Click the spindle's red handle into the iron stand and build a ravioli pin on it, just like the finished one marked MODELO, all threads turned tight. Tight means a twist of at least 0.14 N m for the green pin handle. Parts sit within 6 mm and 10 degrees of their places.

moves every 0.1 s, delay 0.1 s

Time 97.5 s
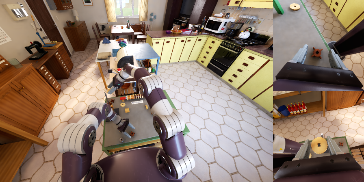C546 R447627372430570483477500597056e516570321 L492708324566569471461499408071e452605312

hold
R496499499 L502504498
R490499499 L503510498
R482500500 L504516497
R476501500 L504517498
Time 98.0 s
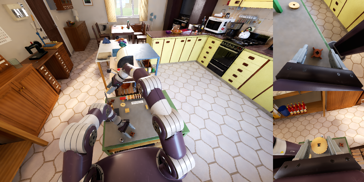C546 R443627373431570483476500597056e514572322 L493712323566569471461499408071e452609312

R476502500500499501500 L503514498
R481503500 L502508499501500500460
R489506500 L501504499501500500460
R496507499 L501501499500500500470
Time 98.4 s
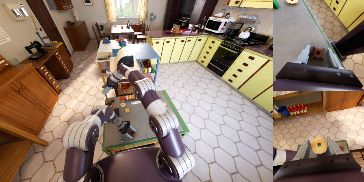C546 R435629373431570482475500597056e509577324 L495716323566569471461500408034e454613313

R500506499 L500500499
R500504499
hold
R500500499 L500501499500500500494
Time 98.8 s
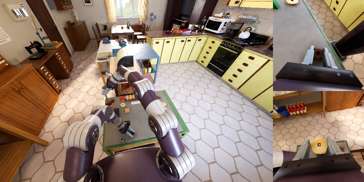C546 R435631373430569482476500597056e509578324 L494716323566569471461500408031e453613313

hold
R501499499
R501500499 L500500499
R501502499 L500495499
R500506499 L499488499500499500500
R500515499 L496478502500497500500
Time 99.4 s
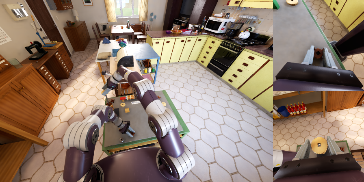C546 R435632373430569482476500597056e509578324 L494715323566569472461500408031e453610312

R501525498 L491470505500494500500
R501536498 L485461510500490500500
R501543499 L479455514499486500500
R501547499 L474452519499482500500
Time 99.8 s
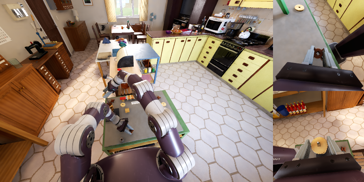C546 R435645373430569482475500597056e507584326 L489701327569569480472500404031e447596308

R501546499 L470452522500479499500
R501539499 L467451523500477500500
R501529498501501500500 L466451523499477500500
R501517498 L467451523499477500500
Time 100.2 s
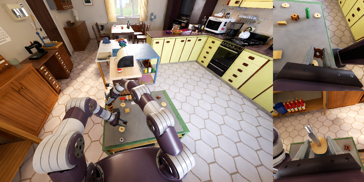C546 R435663373430569482475500597056e506593329 L476681336572569502503500400031e439579299

R501509499500500500517 L466450524500477500500
L466450524500477500500
L465450524500477500500
L464450524500476500500
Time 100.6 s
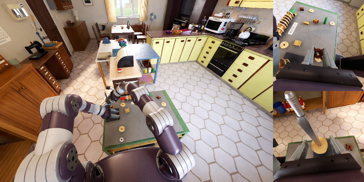C546 R435667373430569482476500597073e506595330 L462660346568569526536499407031e435565288

R502499499 L465451523500477500500
R506498500 L466452524500477500500
R511497501 L468454524500477500500
R518497504500502500500 L472459522500479500500e505488483
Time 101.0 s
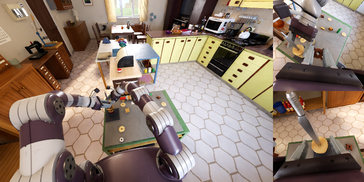C546 R437666373430569482476500597073e507594330 L446640357555569546565499424031e435555279

R525499508500504500500 L477465518501482501500e505492486
R529507512500508500500 L485475513501486501500e504494491
R530516517500512500500 L491483509500491501500e502495496
R527529521500518499500 L497493505500496500500e500499500
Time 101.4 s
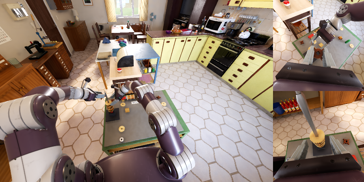C546 R447667378429569489484500599073e513592331 L437626364542569558581499442031e437552275

R524540525500524499500 Le501500502
R521547528501527500500
R519550529501529500500
R516551531501529499500
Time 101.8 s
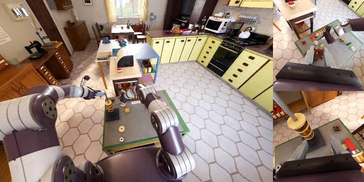C546 R456685389429570513518500598073e516600333 L437625365541569559583499444031e437551275

R513550532500528499500
R508542529501524500500 L500499499
R505533525501520500500
R503523519501515500500
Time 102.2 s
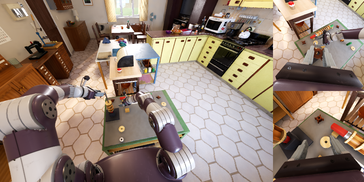C546 R461705402439570537553501585073e515617334 L437625365541569559583499444031e436551274

R501514513501510500500
R500506506501505500500
hold
hold
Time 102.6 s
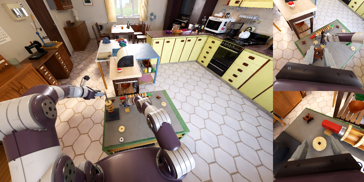C546 R462711406444570544563500578073e514622334 L437625365541569559583499444031e437551275

hold
hold
R499503500 L502499503
R498507501 L504499509
R497511502 L506499517
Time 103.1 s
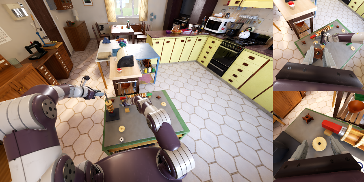C546 R461712407445570545563500578073e513624334 L437625366541569559583499444031e436552276

R497512503 L508500522
R498510502 L508501521
R499505500501500500477 L506503516501499500500
R500502498 L504505509
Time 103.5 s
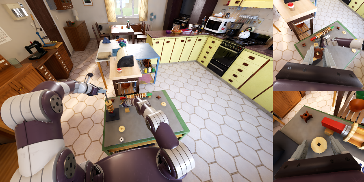C546 R460716408445570545563500578072e512630334 L440626374541569559582499443031e436554282

L502506503
L501506500
L500505499
R501500499500500500492
